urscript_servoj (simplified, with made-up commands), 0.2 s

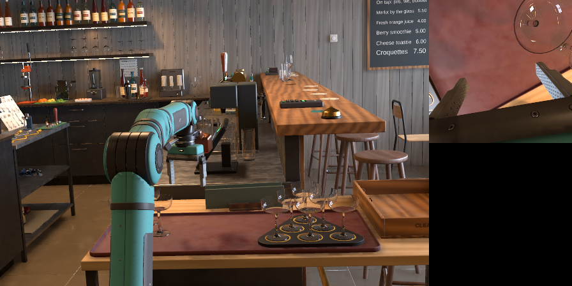R joints 15 11 80 0 89 19, 749 -182 175, 0 0 -100, 55 84 0, 106. Camera -1024 -101 599, 98 -10 -17, -11 -99 -4
servoj([0.2571, 0.1957, 1.3892, -0.0048, 1.5535, 0.3239])
rq_move(9)

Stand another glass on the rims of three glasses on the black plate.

servoj([0.1683, 0.1685, 1.4416, 0.0066, 1.5279, 0.4338])
